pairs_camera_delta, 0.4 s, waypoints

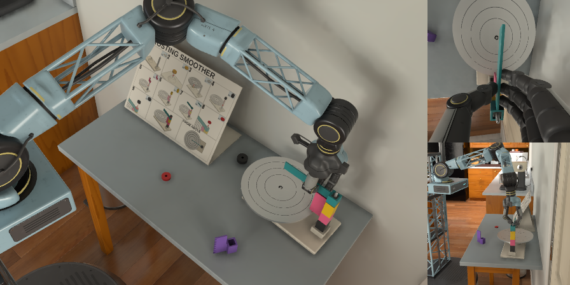R 293 116 1271, 3 59 80, 68 -60 42, 0, tips 0 -13 176, 30 10 178, 0 10 178, -30 9 178. Base. Camera 2026, 6 -65 -76

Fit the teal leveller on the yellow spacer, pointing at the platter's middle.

position x=-1 y=+1 z=+2 rotation rx=+0.1 ry=-0.1 rz=+0.2 thumb thumb_x=+0 thumb_y=+5 thumb_z=-2 index index_x=+0 index_y=+9 index_z=+2 middle middle_x=+0 middle_y=+3 middle_z=+1 ring ring_x=+0 ring_y=+9 ring_z=+3 | base forward=+0 left=+0 turn_left=+0.0
